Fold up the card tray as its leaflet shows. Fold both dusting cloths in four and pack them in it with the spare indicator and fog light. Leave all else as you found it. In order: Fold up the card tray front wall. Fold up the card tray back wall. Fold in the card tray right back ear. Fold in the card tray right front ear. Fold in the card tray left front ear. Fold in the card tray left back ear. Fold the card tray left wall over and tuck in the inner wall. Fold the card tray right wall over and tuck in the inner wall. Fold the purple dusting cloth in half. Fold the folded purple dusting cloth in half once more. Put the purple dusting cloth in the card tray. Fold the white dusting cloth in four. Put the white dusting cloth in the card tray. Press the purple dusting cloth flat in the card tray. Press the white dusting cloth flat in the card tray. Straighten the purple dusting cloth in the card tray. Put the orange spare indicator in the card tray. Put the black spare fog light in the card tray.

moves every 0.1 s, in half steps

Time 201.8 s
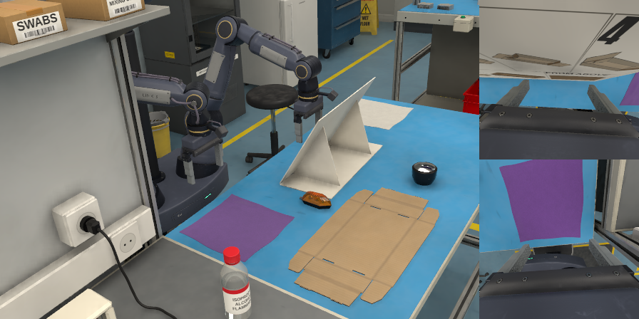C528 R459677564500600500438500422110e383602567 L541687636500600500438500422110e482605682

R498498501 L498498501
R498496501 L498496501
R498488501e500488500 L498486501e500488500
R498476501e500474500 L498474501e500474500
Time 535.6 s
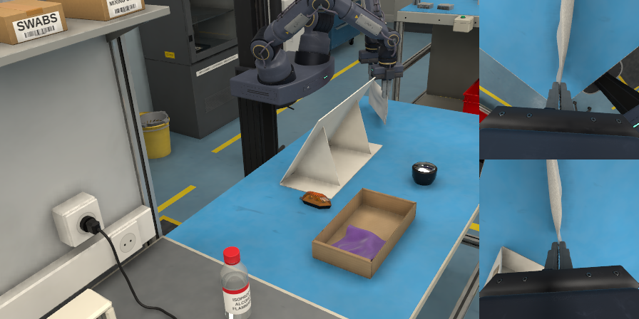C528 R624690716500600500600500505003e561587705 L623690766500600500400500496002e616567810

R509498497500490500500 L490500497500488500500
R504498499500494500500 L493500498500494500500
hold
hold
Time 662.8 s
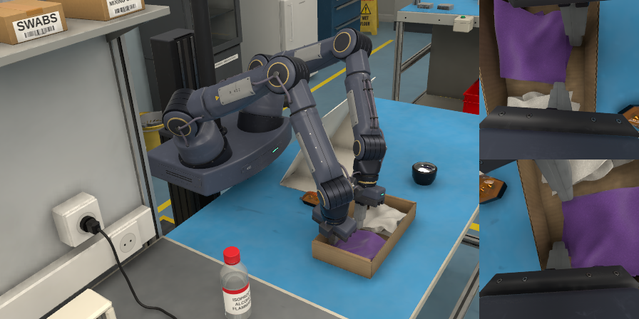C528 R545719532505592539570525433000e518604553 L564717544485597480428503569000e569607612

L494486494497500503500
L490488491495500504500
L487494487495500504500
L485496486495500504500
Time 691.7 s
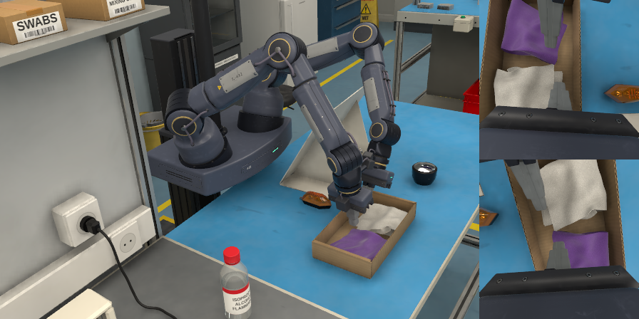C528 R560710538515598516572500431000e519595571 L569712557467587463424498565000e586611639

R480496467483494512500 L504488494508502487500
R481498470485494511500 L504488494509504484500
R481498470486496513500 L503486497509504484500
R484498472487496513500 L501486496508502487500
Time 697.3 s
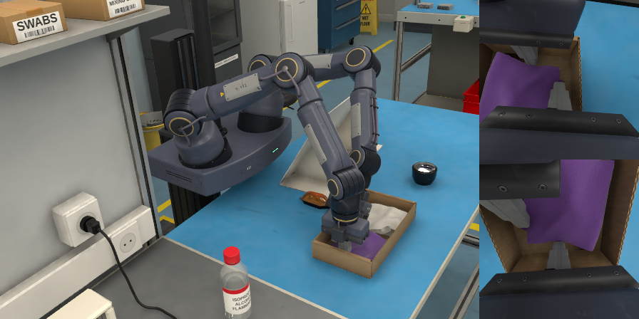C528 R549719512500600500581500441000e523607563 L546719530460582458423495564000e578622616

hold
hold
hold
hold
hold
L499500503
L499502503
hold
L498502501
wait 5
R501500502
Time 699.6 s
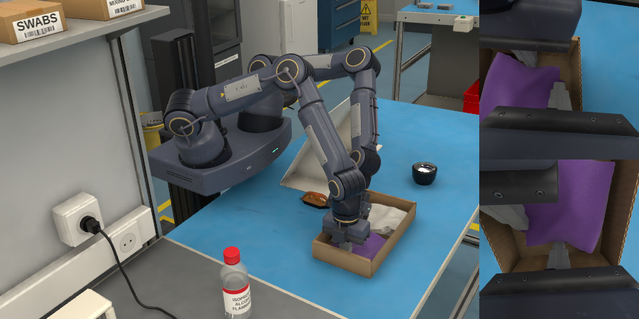C528 R550720512500600500581500441000e523607563 L546719530460581458423496564000e578622616

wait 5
R499500503
hold
R499502503
hold
hold
hold
R496502501
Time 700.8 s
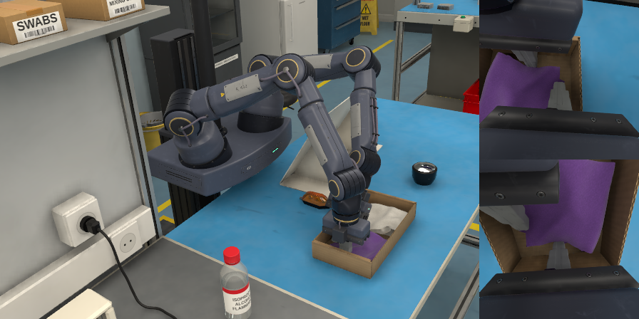C528 R550720513500600500580500441000e523607563 L546719530460582458423495564000e578622616

R495502504
R493500504
R492500507
R492502507
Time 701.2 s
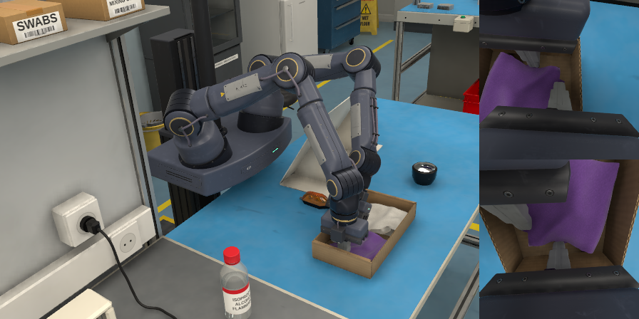C528 R549720513500600500581500441000e523607564 L546719530460581458423495564000e578622616

R492502507
R489500506
R490500508
R492500507
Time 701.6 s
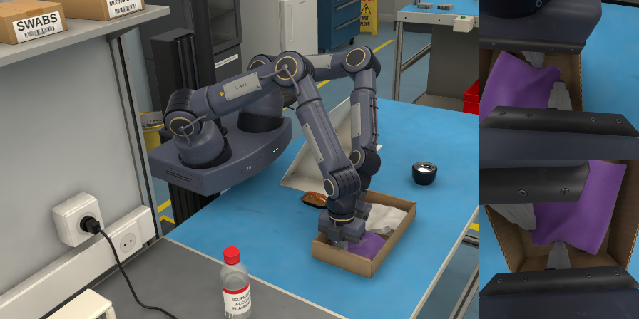C528 R547721515500600500580500441000e523606564 L546719530460581458423495564000e578622616

R492500507 L499504503
R491502505
R493500504 L498502501
R493500504
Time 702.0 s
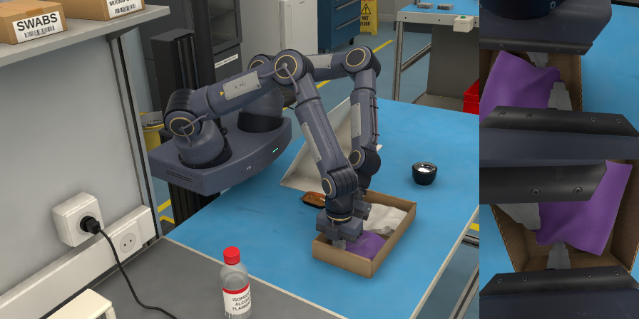C528 R546721516500600500581500441000e523605564 L546719530460581458423495564000e578622616

R493502504
L499504503
hold
L498502501
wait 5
R496502501
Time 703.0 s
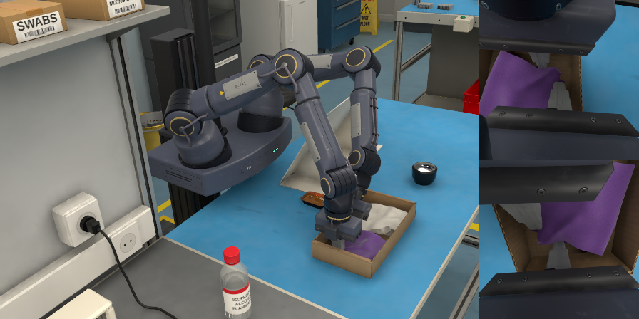C528 R546721516501600500581500441000e523605565 L546719530460581458423495564000e578622616

R494502502
R493502504
R493502504
R494502506
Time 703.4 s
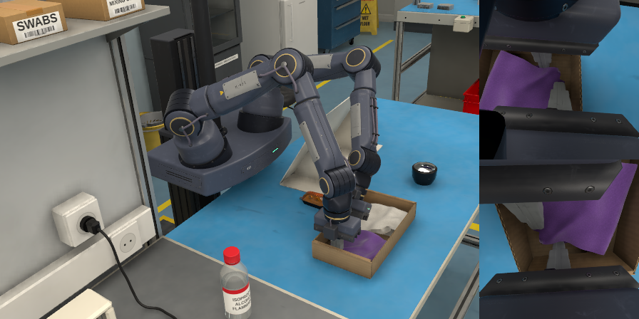C528 R545721516501600500581500441000e522604565 L546719530460581458423495564000e578622616

R492502507
R490500508
R490500508
R492502507
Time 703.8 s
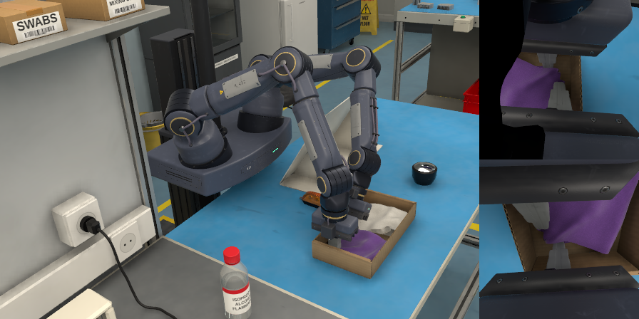C528 R543721518500600500580500441000e522603565 L546719530460581458423495564000e578622616

R492502507
R490500508
R492500507
R493502504
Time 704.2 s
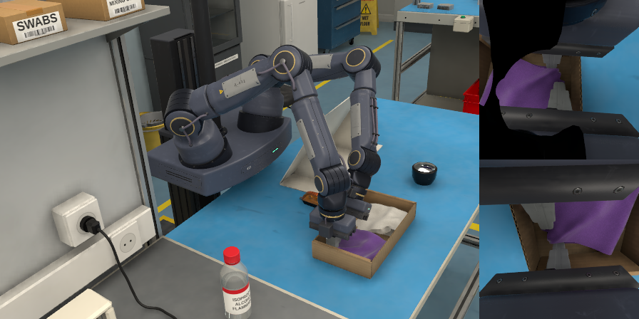C528 R542721519500600500581500441000e522602566 L546719530460581458423495564000e578622616

hold
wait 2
R496500501
R496496501
R496492501
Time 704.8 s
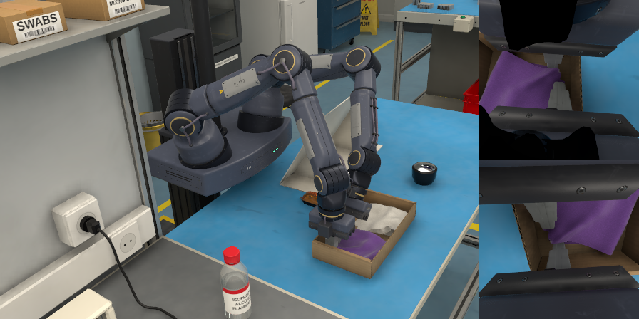C528 R542720519500600500581500441000e522602566 L546719530460581458423495564000e578622616

R497488499
R499482498
R499480498501500502500
R499478498
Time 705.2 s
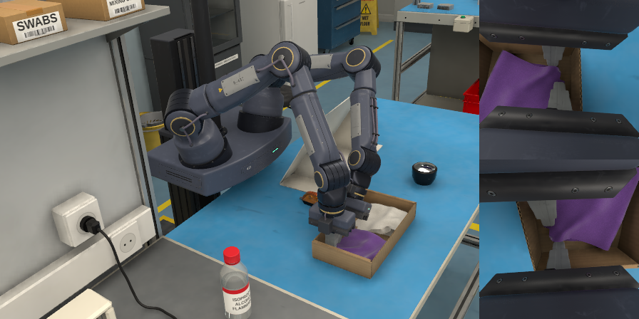C528 R542717518499600500581501441000e521600567 L546719530460581458423495564000e578622616

R502480499
R502480499 L499504503
R501480497
R501482497
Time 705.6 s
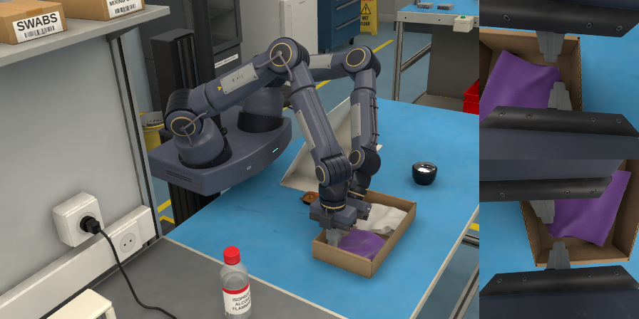C528 R542713518499600500581501441000e520598568 L546719530460581458423495564000e578622616

R502486499
R502490499
R502492499 L498502501
hold
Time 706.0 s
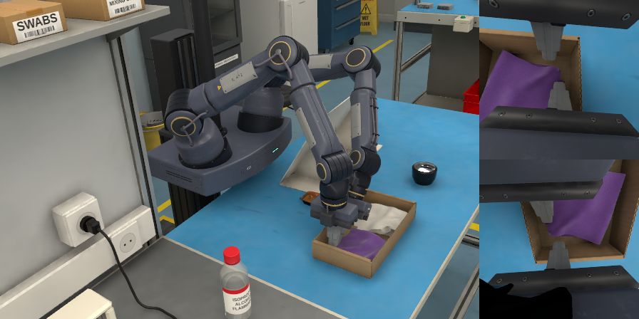C528 R543711518499600500581501441000e520597568 L546719530460581458423495564000e578622616

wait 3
L498504501
L497504499
L497502497
L496504495
L496504493
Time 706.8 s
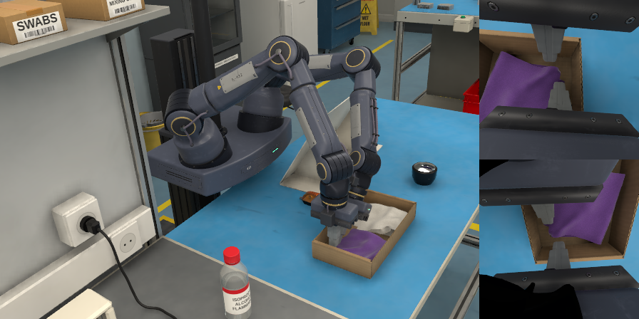C528 R543711518499600500581501441000e520597569 L546719529460582458423495564000e577622616

L496502493
L495502491
L493504492
L493502492
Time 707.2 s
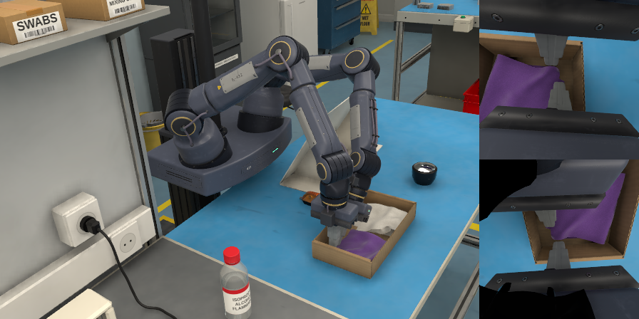C528 R543711518499600500581501441000e520597569 L545719528460582458423495563000e577623614

L494502494
L494504496
R498498501 L495504498
L495502498
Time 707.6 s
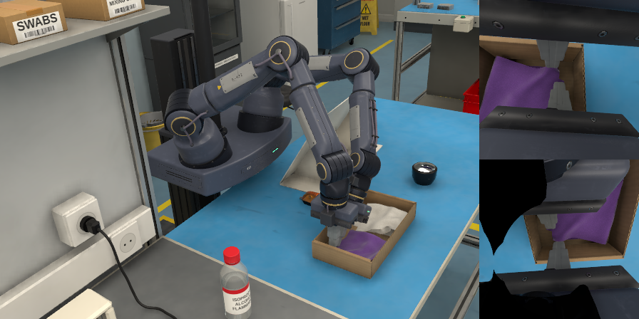C528 R543711518499600500581501441000e520597569 L545719527460582458423495563000e576623614

hold
hold
hold
R498490501 L498494501
R496480499 L498484501
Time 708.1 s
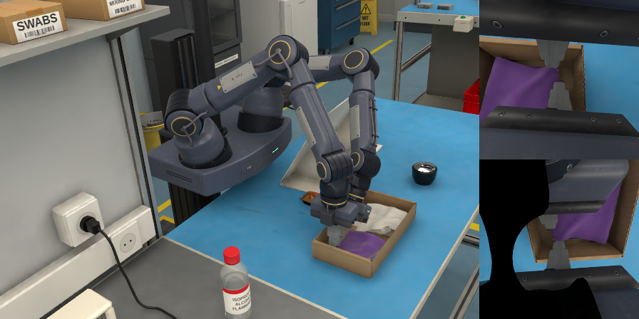C528 R543710517499600500581501441000e520597569 L545718527460582458423495564000e576623613

R495460498 L501464504
R494446500500496500510 L508448512500500500510
R495444510500486500507 L523440524500500500508
R495456523500478500508 L536442536502500499513
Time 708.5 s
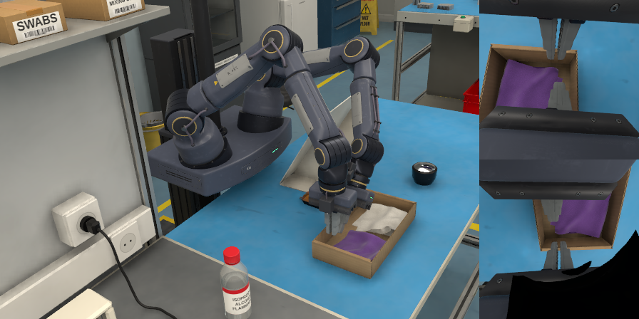C528 R542701518500600500583501444005e516591571 L547709529460582458423495564000e577616617

R500472532500470500500 L546448543505500496500
R501484535500468500500 L550456548510500492520
R500492536500466500507 L553468550516500486500
R499492534499468498510 L553478550521500480514
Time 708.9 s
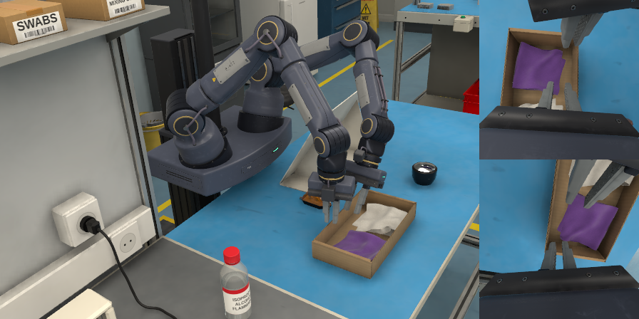C528 R542697525500600500594500467014e513585575 L559700540467588465422496563026e578605625

R499492534499468498500 L552484548523498480500
R500492536500468500504 L552486548525498479506
R501492535500468500500 L552486548524498477500
R500492538500466500504e496494525 L552486548524498477507
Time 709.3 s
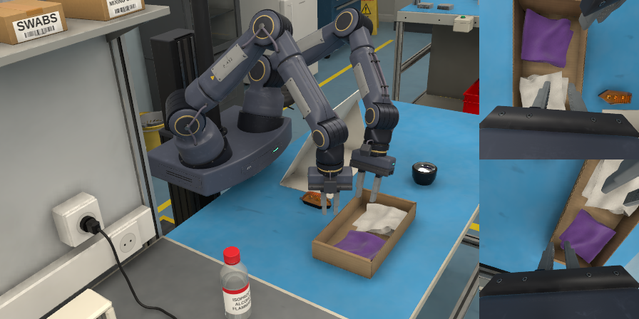C528 R543695533500600500600500490022e511582579 L571697550482596480421498561039e572596625

R501494540503466501500 L551486550525498479500
R502498542506468504505 L553486552525498479508
R502502544510470505500e506504511 L556488553521498480500
R503504546512470504504e510510516 L560488558518498483508
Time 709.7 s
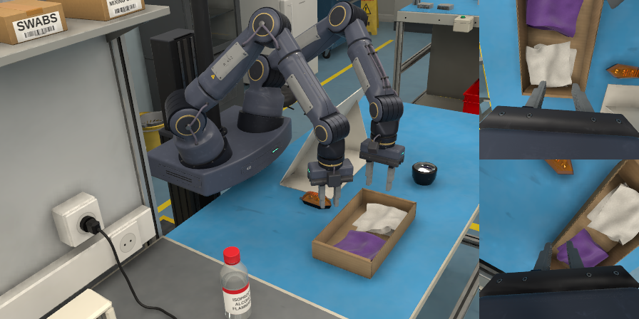C528 R543695542497600505599502514031e510581583 L583694561496600496420499559054e568590625

R503506547513472506500 L560492560511500490500
R503506547513472508504 L558498558506500494507
R503506547513472508500 L556500559
R503508546515472506505 L555500557502500499507
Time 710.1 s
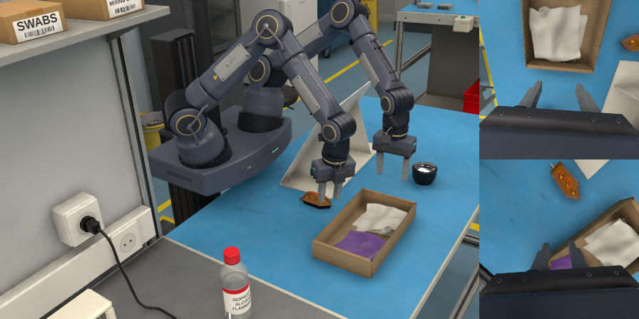C528 R544696550491599512595505532035e512583585 L594694571500600500419500559063e570589630

R502508548515472507500e513516508 L558500558
R503506546513472508504e517522519 L557500557500500500508
R501506546513470508500e517520518 L558500558
R501506546515472506505e513518506 L558500558500500500507
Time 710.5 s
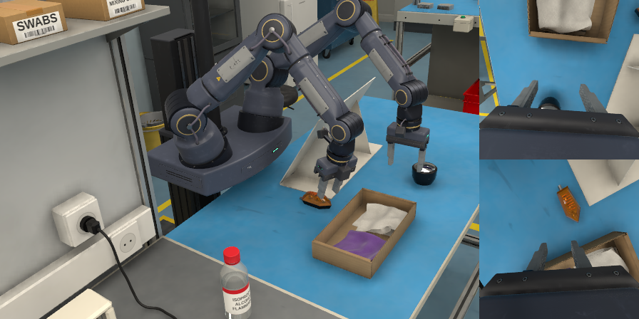C528 R545698561481596520584506554049e515586587 L608694585500600500420500559084e575589639

R501506546515472506500e511516501 L555500557
R503506546515472507504e511518502 L555500555500500500508
R502506544513472508500e517524513 L555498555
R500508544513472508505e518530523 L557500557499500498507
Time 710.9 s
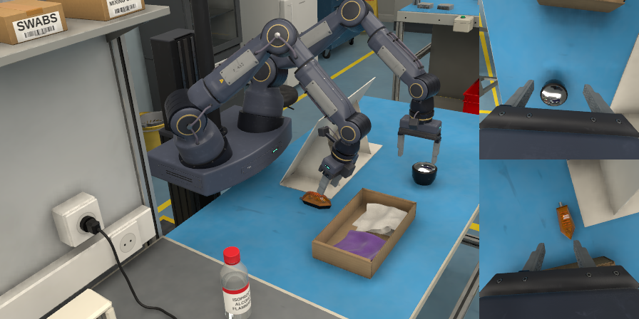C528 R546700570472593524572504569053e517590589 L619694596499600500420499559092e578591647

R498512545513472506500e516528522 L552506554
R494520544513474506500 L549514551
R486534534510484503500 L532532531
R481546525504492501500 L514546516
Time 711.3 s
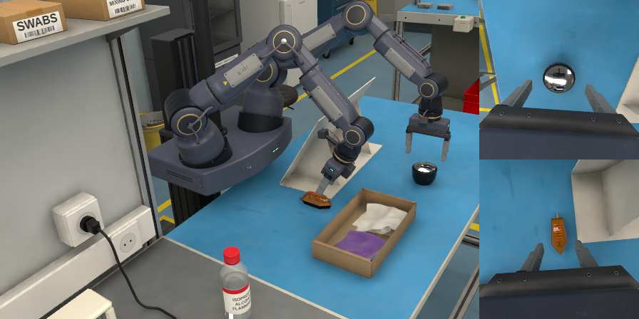C528 R545706579464589526559500581058e520595593 L629700606500600500420500559099e582596651

R481538513 L501540504
R488522508 L498524501
R492510503 L497510499
hold
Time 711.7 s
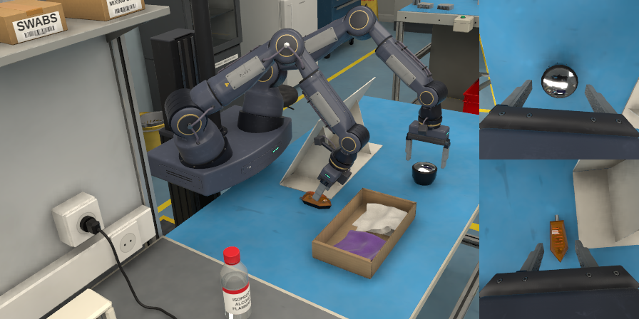C528 R543711581463589526558500581058e521598594 L630705606500600500420500560099e584599650

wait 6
R496500499
R496502499 L496500499
R496504501 L496504499
R494506502 L498508501
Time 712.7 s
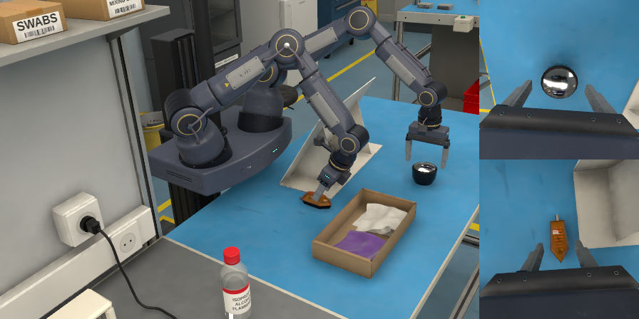C528 R542711581464589526558500581058e522598594 L629705606500600500420500559099e584600650

R492508503 L498510501
R492510503 L498508501
R492510503 L497508499
R492510503 L498510501
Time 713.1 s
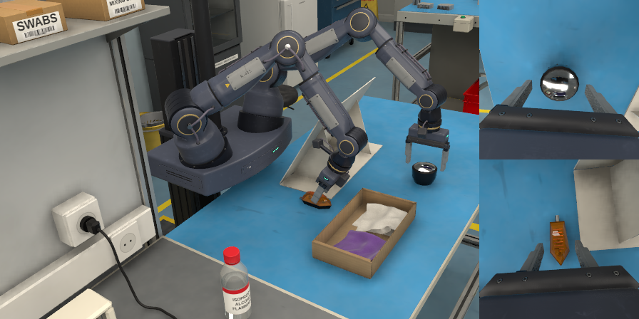C528 R541713581464589526558500581058e522599594 L630708606500600500420500559099e585601650

R493510504 L496512501
R493508504 L496510501
R494508502500500500497 L497508499500500500497
R494508502 L497510499
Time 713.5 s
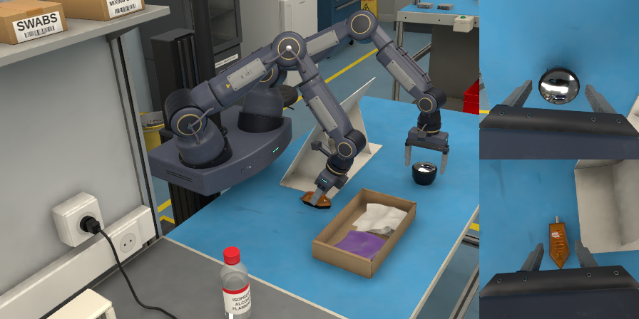C528 R541715582463589526558500581058e523601594 L629710606500600500420500559099e585603649

R494510502 L497510499
R492510503 L498510501
R492510503 L498510501
R493508504 L498510501
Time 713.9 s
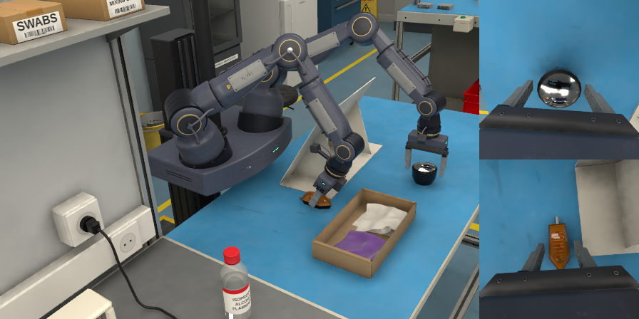C528 R540718583463589526558500581055e523602594 L629713606500600500420500559096e586604649

R493508504 L497508499
R494508502 L497508499
R494506502 L497506499
R496504501
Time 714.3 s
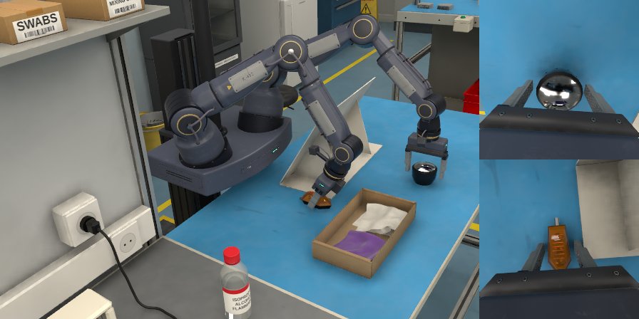C528 R539720583463589526559501581055e524603595 L630715606500600500420500559096e586606648

L498500501
hold
hold
R497498499500500500494 L496498499500500500494
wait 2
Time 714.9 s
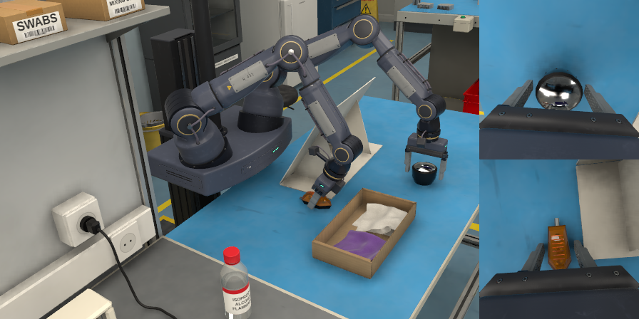C528 R539720583463589526558501581055e524603595 L629715606500600500420500559096e587606648

R498500501
hold
R498500501502500499494 L497498499500500500494
hold
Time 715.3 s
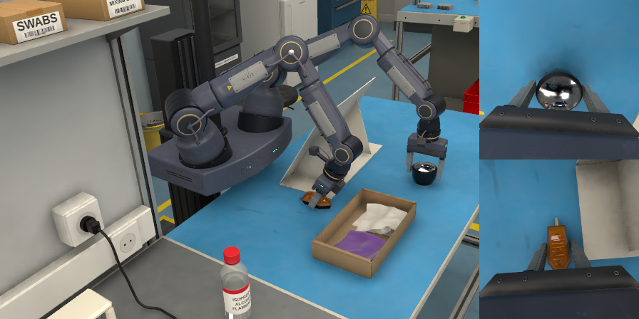C528 R539720583463589526558500581043e524603594 L629715606500600500420500559084e586606648

R497498499500500500494 L497498499500500500494
hold
R498498501500500500494 L498498501502500499494
hold
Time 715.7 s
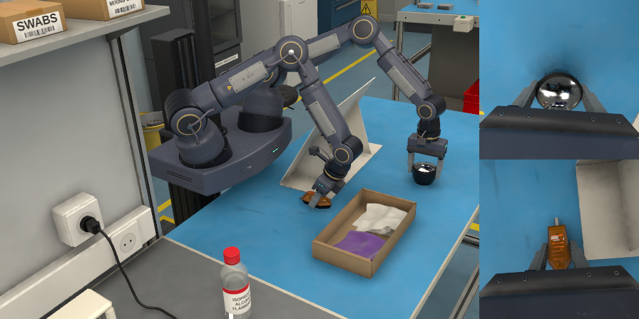C528 R539720583463589526558500581040e524603594 L629715606500600500420500559077e586606648

hold
hold
L498498501500500500494
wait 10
R497494499 L497492499
R497490499 L497486499
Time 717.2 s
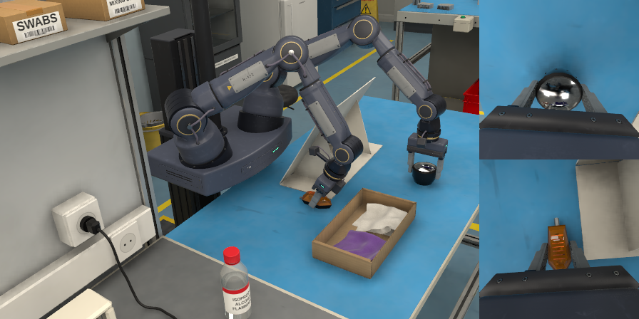C528 R539720583463589526558500581040e524603594 L629715606499600501420499559077e586606648

R497480497 L497474499
R497470497 L495464498
R499460496 L497450497
R498452494 L495440498
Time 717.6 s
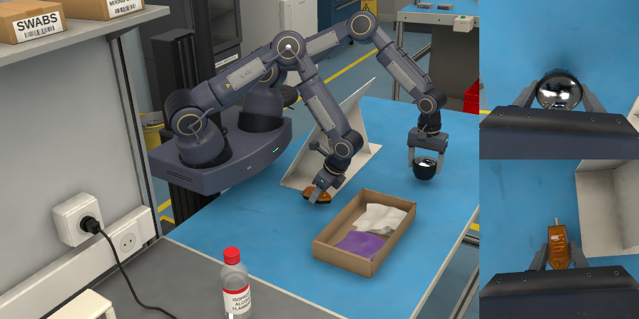C528 R539715583463589526558500581040e522599595 L629710606500600501420499560077e585602649

R499444492 L494432494
R501440489 L488432489
R504444480 L478438478
R505450471 L468450469
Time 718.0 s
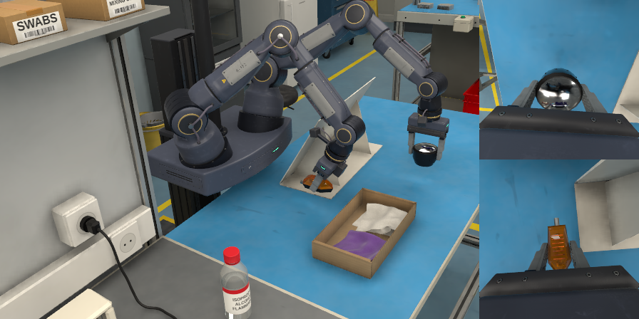C528 R539704581463589526558500581040e518591594 L628697604500600501420499559077e581594650

R509462459 L458466457
R512474449e507506483 L452482453
R513486445e515520489 L451490449
R514492442 L449494450
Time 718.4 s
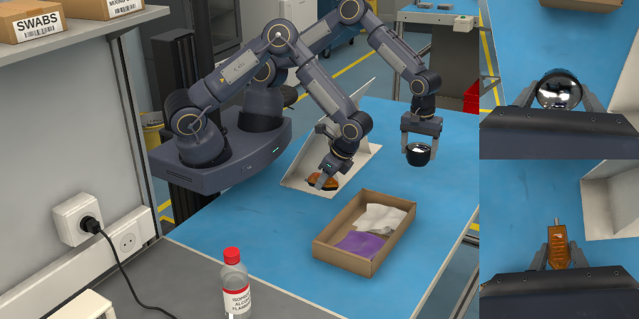C528 R542697572463589526558500581040e518592591 L619691595500600501420499559077e577590646

R514496442 L449496450
R514498440 L448496448
R514498442e514526468 L448496448
R514496442e518534479 L452496451
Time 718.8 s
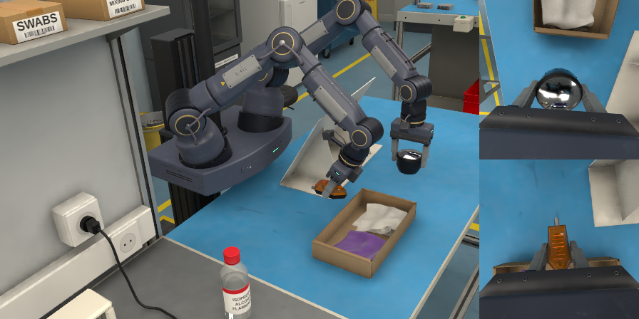C528 R546696558463589527558500581040e521596584 L608691583500600501420499559077e574589639

R514496442e517534475 L449496450
R514496442 L449494450
R514496442 L449494450
R514496442 L449496450
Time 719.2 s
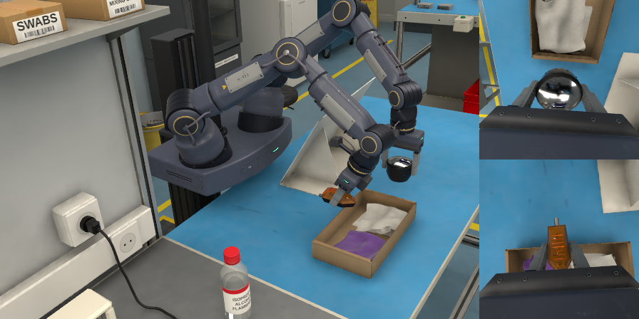C528 R550695546463589527558500581040e524602577 L598691573500600501420499559077e571588632

R514498442 L449496450
R516498442 L449496450
R514498442 L452496451
R515500444e508548461 L451498449
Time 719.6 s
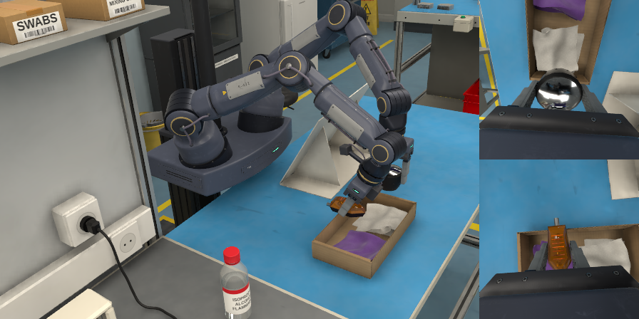C528 R553695535463589526558500581040e525608567 L589691563500600501420499559077e567589624

R511516452e510556467 L455508454
R509534463e507556464 L457524460
R505544477 L473538476
R501544491 L489546491
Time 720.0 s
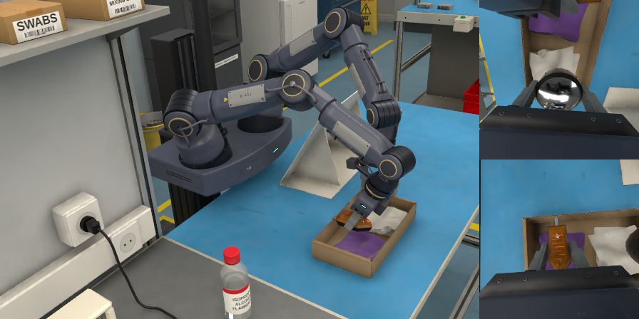C528 R556701525463589527558500581040e526619561 L580696553500600501420499559077e564593616

R500538500 L497544499
R499532503 L499536503
R499520503 L498522501497500499500
R499512503 L497512503
